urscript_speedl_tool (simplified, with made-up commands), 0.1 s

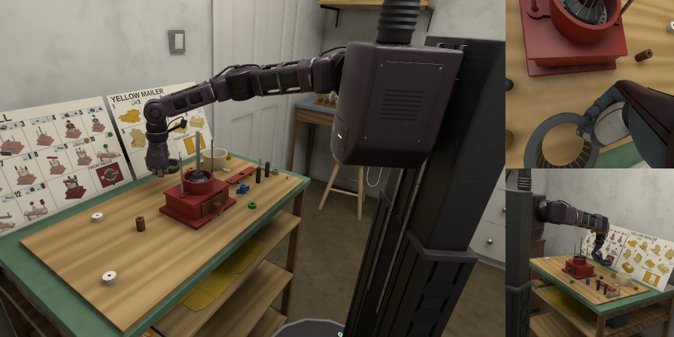R -260 439 873, -7 83 55, 10 55 -83, 4, tips 13 28 104, 16 44 106, 4 44 105, -11 41 101, -24 40 91. Base. Camera 523, 2 43 90, 100 -5 0

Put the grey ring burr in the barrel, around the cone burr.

speedl(in_tool([-0.004, -0.081, -0.139, -0.05, 0.27, 0.49]), a=5)
rq_move(255)
set_thumb([0.000, 0.000, 0.000])
set_index([0.000, 0.000, 0.000])
set_middle([0.000, 0.000, 0.000])
set_ring([0.000, 0.000, 0.000])
set_little([0.000, 0.000, 0.000])
set_base([0.000, 0.000, 0.00])
